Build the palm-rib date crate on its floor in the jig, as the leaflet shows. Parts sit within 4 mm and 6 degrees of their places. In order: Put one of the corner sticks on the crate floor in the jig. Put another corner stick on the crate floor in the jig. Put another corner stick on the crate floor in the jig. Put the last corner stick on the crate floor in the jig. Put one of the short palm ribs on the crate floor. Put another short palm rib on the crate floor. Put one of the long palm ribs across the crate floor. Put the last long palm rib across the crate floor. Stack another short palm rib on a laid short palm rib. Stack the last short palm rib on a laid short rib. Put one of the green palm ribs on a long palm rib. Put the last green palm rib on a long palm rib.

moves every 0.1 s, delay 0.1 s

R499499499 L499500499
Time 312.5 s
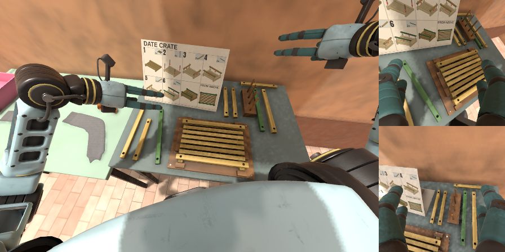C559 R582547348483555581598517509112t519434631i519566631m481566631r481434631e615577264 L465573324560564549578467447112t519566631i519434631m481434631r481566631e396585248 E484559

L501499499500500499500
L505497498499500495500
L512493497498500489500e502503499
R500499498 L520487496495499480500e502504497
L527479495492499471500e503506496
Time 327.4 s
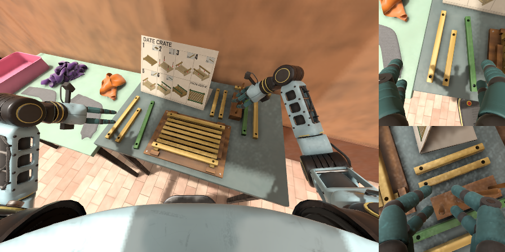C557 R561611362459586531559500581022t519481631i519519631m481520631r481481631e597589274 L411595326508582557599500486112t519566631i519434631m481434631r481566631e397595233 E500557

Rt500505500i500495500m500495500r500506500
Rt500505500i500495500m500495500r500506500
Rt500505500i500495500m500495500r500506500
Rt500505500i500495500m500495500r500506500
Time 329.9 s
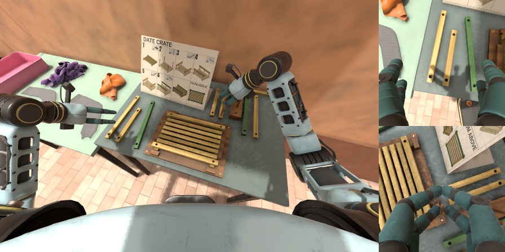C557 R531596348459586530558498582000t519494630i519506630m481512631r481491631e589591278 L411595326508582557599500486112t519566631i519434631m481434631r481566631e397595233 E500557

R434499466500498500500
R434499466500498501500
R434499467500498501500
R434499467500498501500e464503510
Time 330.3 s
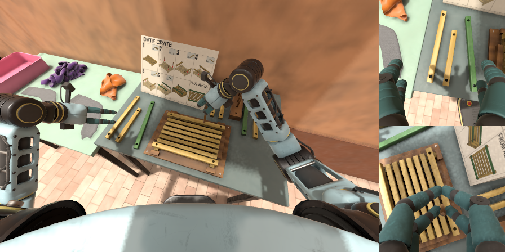C557 R510596337459586530556498583000t519494630i519506630m481512631r481491631e579594280 L411595326508582557599500486112t519566631i519434631m481434631r481566631e397595234 E500557

R434499467500498500500
R434499467500498500500
R434499467500498500500
R435500467500498501500
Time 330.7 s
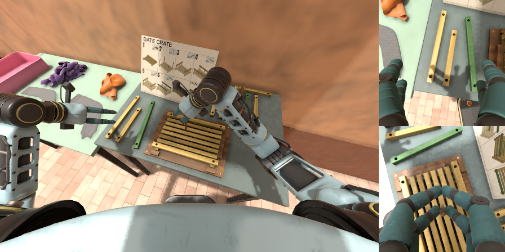C557 R488596327459587529555498584000t519494630i519506630m481512631r481491631e565594283 L411595326508582557599500486112t519566631i519434631m481434631r481566631e397595234 E500557

R436501467500498501500
R442502470501498501500
R451502474501498500500
R466502481
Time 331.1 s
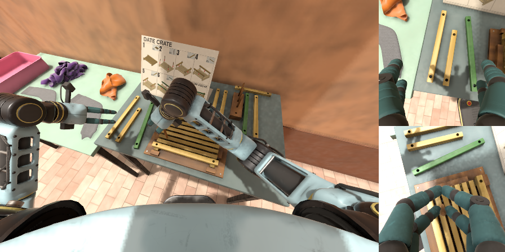C557 R469597317459586528553498585000t519494630i519506630m481512631r481491631e551593283 L411595326508582557599500486112t519566631i519434631m481434631r481566631e398595234 E500557

R481501489
hold
hold
hold
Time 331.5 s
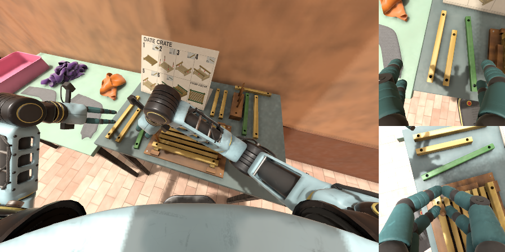C557 R464597314458586528553497585000t519494630i519506630m481512631r481491631e548593283 L411595326508582557599500486112t519566631i519434631m481434631r481566631e397595234 E500557

hold
R496502496
R492505493
R492509493
R495512495
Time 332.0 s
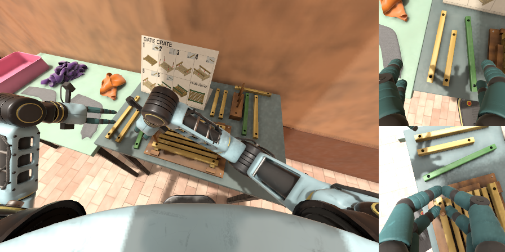C557 R462598313458586528552497585000t519494630i519506630m481512631r481491631e547593282 L411595326508582557599500486112t519566631i519434631m481434631r481566631e398595234 E500557

R498514498
R500517499
R501521499e508505496
R501523499
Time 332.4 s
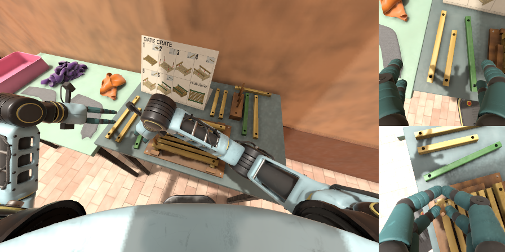C557 R461604313458586528552497585000t519494630i519506630m481512631r481491631e548595280 L411595326508582557599500486112t519566631i519434631m481434631r481566631e398595234 E500557

R501517499
hold
hold
hold
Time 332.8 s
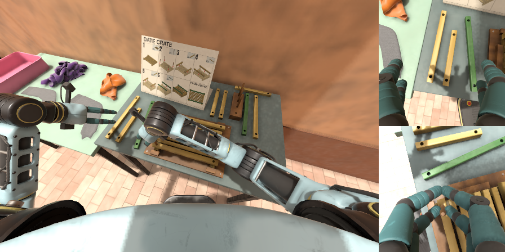C557 R461608313458586528552497585000t519494630i519506630m481512631r481491631e550596280 L411595326508582557599500486112t519566631i519434631m481434631r481566631e398595234 E500557

hold
Ri500493497
Rt500499499i500498498m500494497r500505497
Rt500490501i500509501m500503499r500495499
Rt500484501i500515501m500510500r500488500
Ri500515501m500511500r500487500
hold
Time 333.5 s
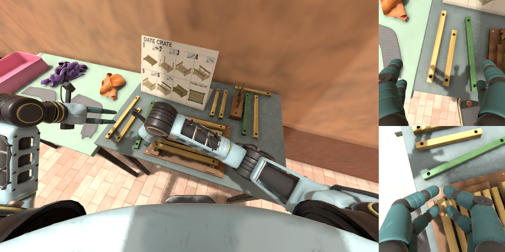C557 R461608313458586528552497585017t519483631i519515631m481517631r481484631e550596280 L411595326508582557599500486112t519566631i519434631m481434631r481566631e398595234 E500557

Ri500505500m500504500r500495500
hold
R501498499
R501489499
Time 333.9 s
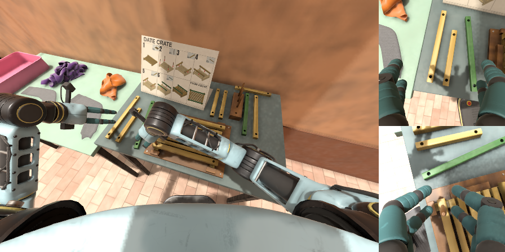C557 R461608313458586528552497585028t519478631i519522631m481523631r481477631e550596280 L411595326508582557599500486112t519566631i519434631m481434631r481566631e398595234 E500557

R501481499
R501481499
hold
hold
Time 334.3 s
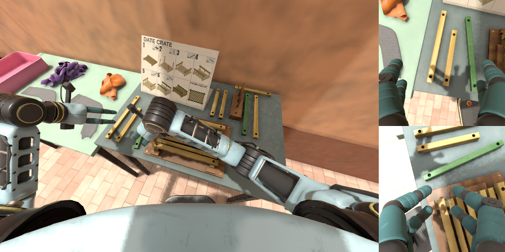C557 R461603313458586528552497585028t519478631i519522631m481523631r481477631e548595281 L411596326508582557599500486112t519566631i519434631m481434631r481566631e398595234 E500557

hold
hold
R504488500
R510478504
R526478513
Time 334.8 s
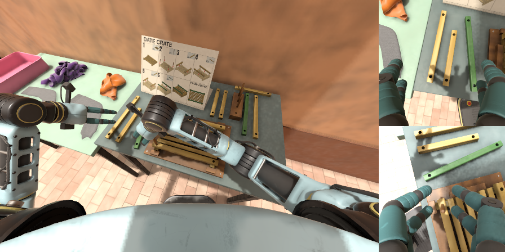C557 R461602313458586528552498585028t519478631i519522631m481523631r481477631e548594282 L411595326508582557599500486112t519566631i519434631m481434631r481566631e398595234 E500557

R543487523500501500500
R556495530e540502504
R562499533500502501500e545502502
R563499534
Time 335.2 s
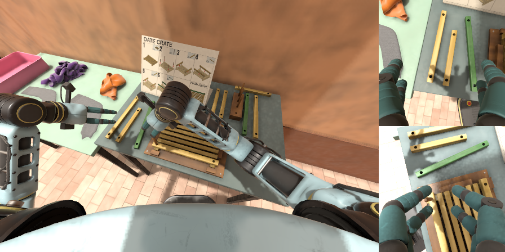C557 R474597320458586528553498585029t519478631i519522631m481523631r481477631e558594283 L411596326508582557599500486112t519566631i519434631m481434631r481566631e398595234 E500557

R563500534
R563500534500501500500
R563500534500502500500
R564500534
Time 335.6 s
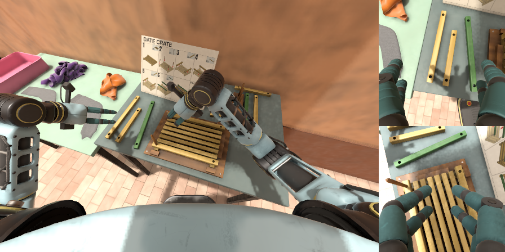C557 R494597332457586529554499584029t519478631i519522631m481523631r481477631e572594282 L411595326508582557599500486112t519566631i519434631m481434631r481566631e397595233 E500557

R564500534500502500500
R564500534
R563499534500502500500
R563499534
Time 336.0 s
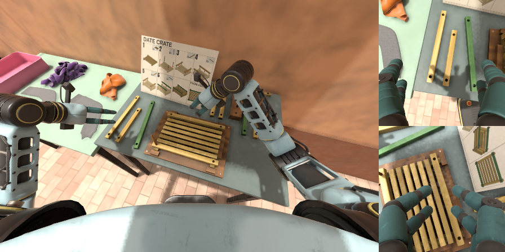C557 R514597343457586529555499583029t519478631i519522631m481523631r481477631e583592280 L411595326508582557599500486112t519566631i519434631m481434631r481566631e397595233 E500557

R563499533500502500500
R563500533
R563500534500502500500
R563500534
